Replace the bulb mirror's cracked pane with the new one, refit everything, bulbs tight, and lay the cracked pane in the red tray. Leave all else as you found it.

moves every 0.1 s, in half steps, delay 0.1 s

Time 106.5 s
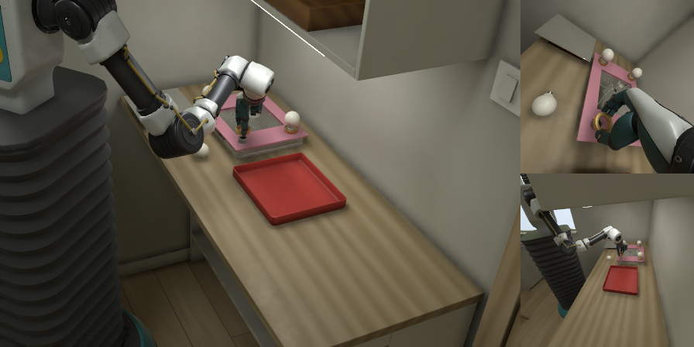C533 R501732667500600500485500599034t517521624i524570626m506570625r490543556l478542550e463689578

R493500493t500518496
R473510463
R450522429500502498500
R436528408500504498500i499491498m500492498
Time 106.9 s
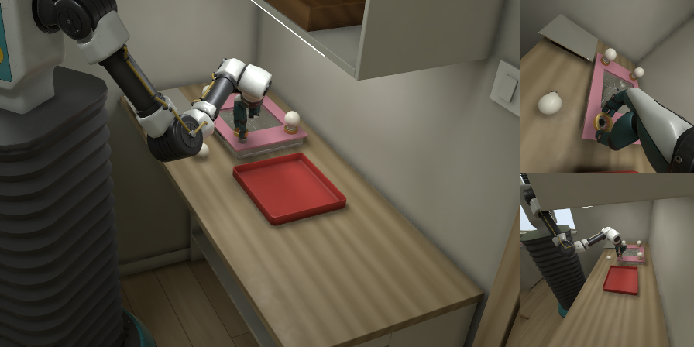C533 R497735661500600500485500599034t516521624i523570625m506570625r490543556l478542550e461689570

R431530401t500518496
R432530406500504500500
R434532410500504500500
R444534427
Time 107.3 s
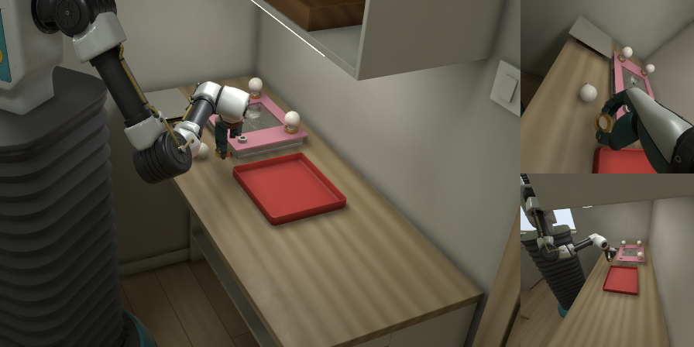C533 R484741643501600500488500599034t515521624i524570625m506571625r490543556l478542550e457685546

R461538446500502502500
R478544472
R491544489t501514497i499493499m500493498
R496530500t500505499i500498499m500498499
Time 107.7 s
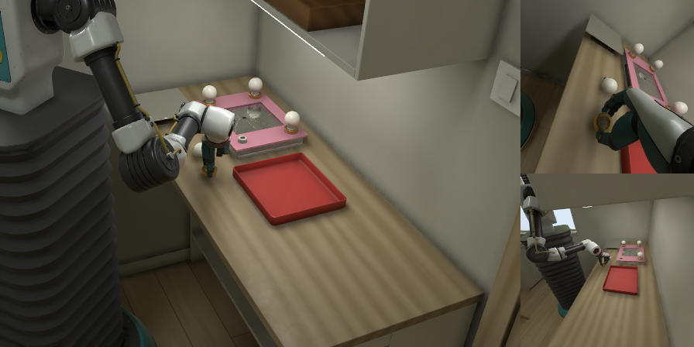C533 R479749635500600500489500599034t515521624i524570625m506571625r490543556l478542550e452685540

Rt500499500i500501500m500501500
Rt500497500i500503500m500503500
Rt500495500i500505500m500505500
Rt500494500i499508500m500508500r500498503l500499504
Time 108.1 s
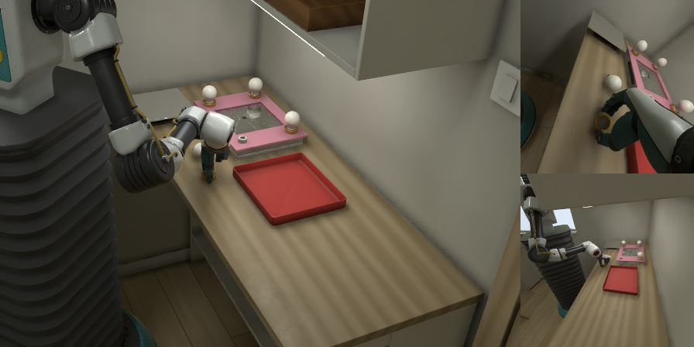C533 R479751635500600500489500599040t515518624i524573625m506574625r490543556l478542550e451686541

Rt500496500i499506500m500506500r500499503l500499503
Rt500499500m500503500r500498506l501498506
Rr500499503l501499502
Rl501498503
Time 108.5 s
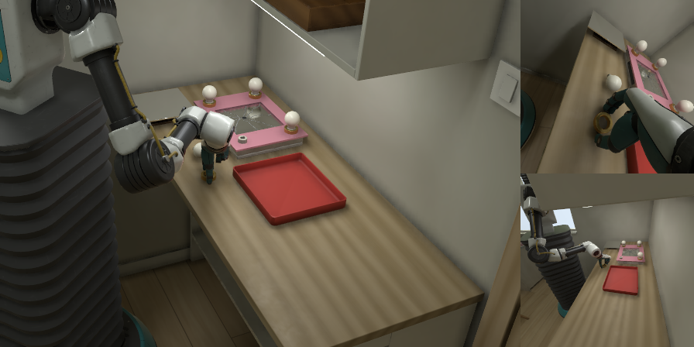C533 R479751635500600500489500599049t515515624i523579625m506579626r490541561l478540556e451686541

Rr500500502l501499503
hold
Rr500500502
Rr500500502l500500501
Rr500500502l500500501
R500498502
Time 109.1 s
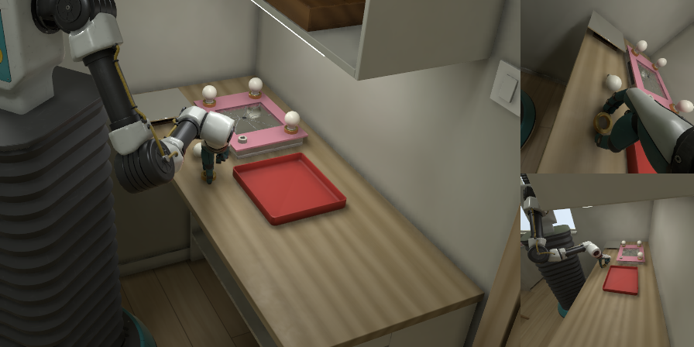C533 R479751635500600500489500599049t515515624i523579625m506579626r490541565l479539559e451686541

R502498504r500499501
Rr500499501
hold
hold
R498478502
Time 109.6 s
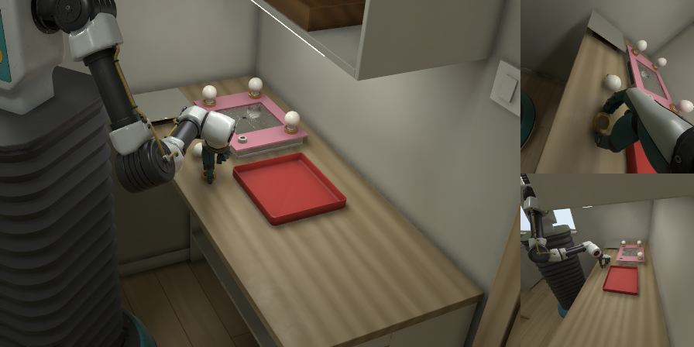C533 R479751635500600500489500599049t515515624i523579625m506579626r490540566l479539559e451686541

R498458504500502500500
R501442510498512498500
R504442520496524500500t500499500i500501500m500501500
R511452539492546499500
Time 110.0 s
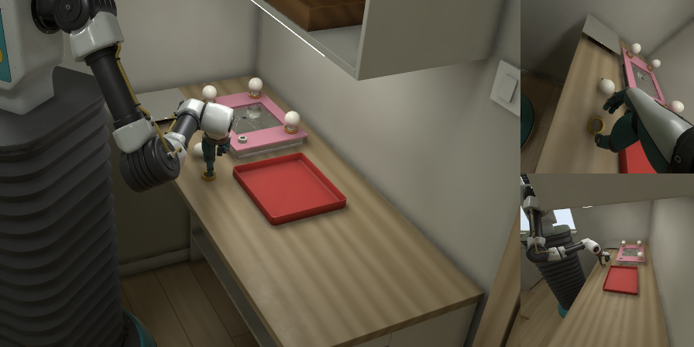C533 R480742637500600499497501600049t515515624i523579625m506580626r490540566l479539559e453684539

R515464558490564501500t500498500i500502500
R518472566488578503500m500501500
R520472568488580505500t500498500i500502500m500502500
R520474566488580505500
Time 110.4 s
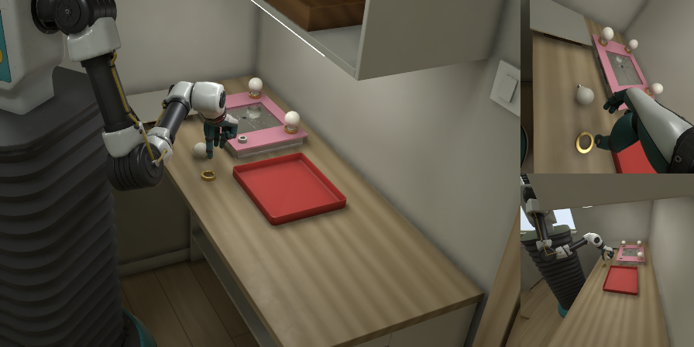C533 R483736647496600493542508590053t515513624i523581625m506581625r490540566l479539559e440697558

R520474566487580507500t500498500i500502500m500502500
R520474566489580509500t500498500
R518474562491576509500
R510482541493550505500
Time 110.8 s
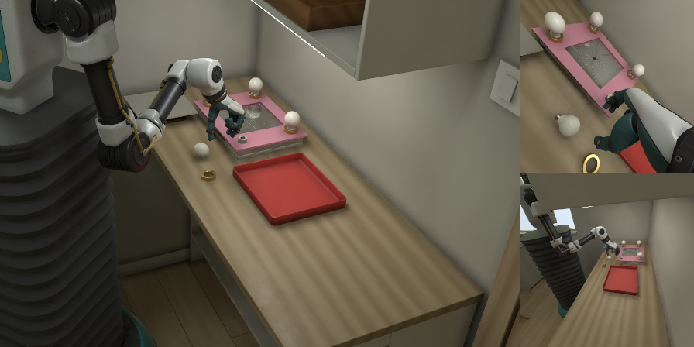C533 R487731660485598491581517556057t515511624i523583625m506583625r490540566l479539559e433701585

R502490518496522502500
hold
hold
hold
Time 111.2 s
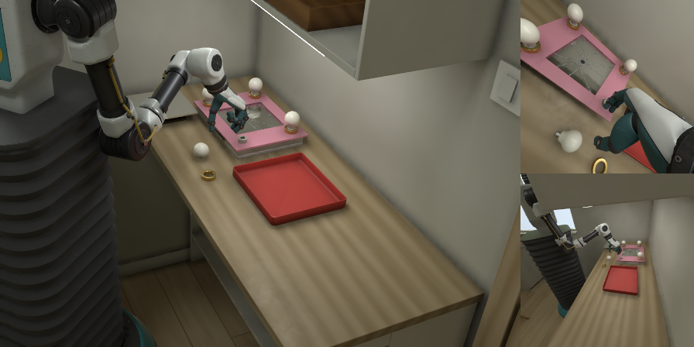C533 R487730662483598491586519548057t515511624i523583625m506583625r490540566l479539559e432700590

R498498500
hold
R498500500
hold
R498498498
hold
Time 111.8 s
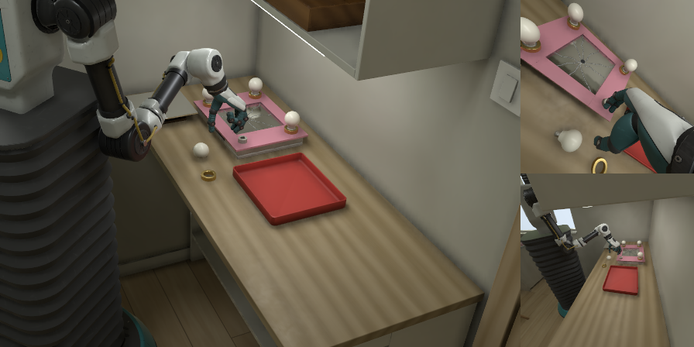C533 R487731662483598491586519548057t515511624i523583625m506583625r490540566l479539559e432700590

hold
hold
B501499505
B504497518
B508493537
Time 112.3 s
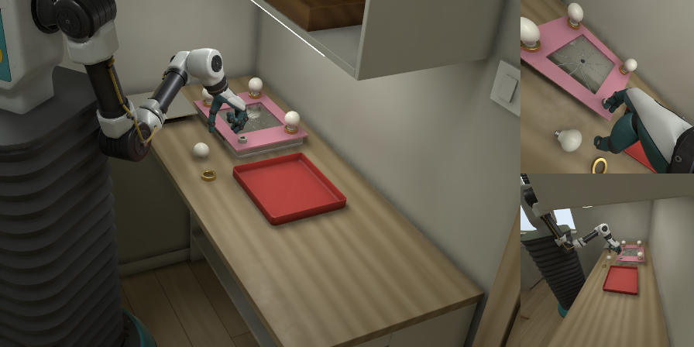C533 R487730663484598491585519549057t515511624i523583625m506583625r490540566l479539559e433700591

B512490553
B514489562
B514489562
B512490554
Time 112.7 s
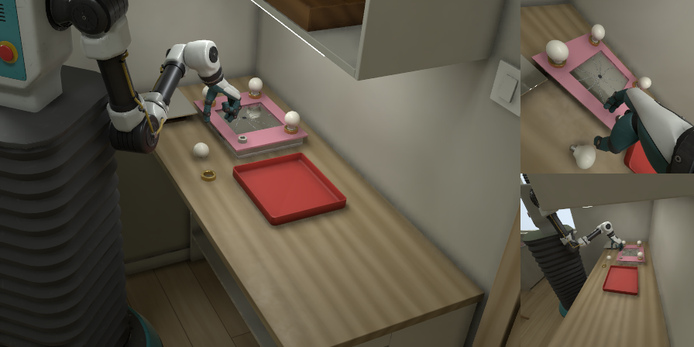C533 R481731682485598488577519561057t515511624i523583625m506583625r490540566l479539559e438700604

B509492540
B505496522
hold
hold
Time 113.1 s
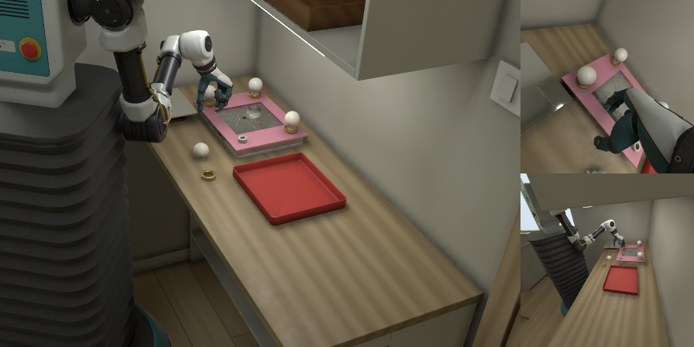C533 R475731694487598487570519568057t515511624i523583625m506583625r490540566l479539559e440700610

R496496498
hold
hold
R502488526498532504500
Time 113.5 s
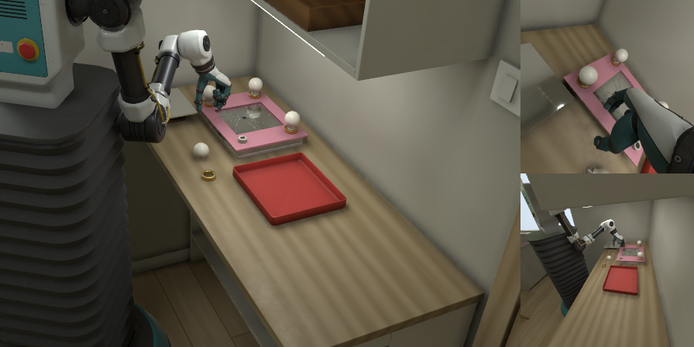C533 R475730693486598487570519568057t515511624i523583625m506583625r490540566l479539559e440700610

R503478553493564509500
R502468570493584511500
R504470571493586511500
R504470569497588514500
